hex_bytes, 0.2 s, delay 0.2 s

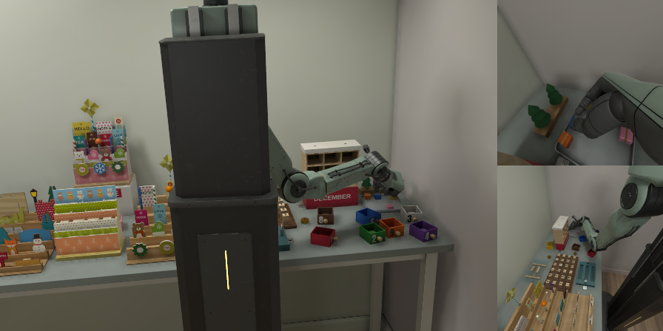R 474 730 1742, -20 73 65, 98 12 17, 1, tips 19 42 149, 22 71 150, 8 52 89, -13 49 80. Base. Camera 781, -2 33 94, 100 5 0

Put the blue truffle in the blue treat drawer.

7DD804824800800800FDB800800800800800800800800800800800800800800800
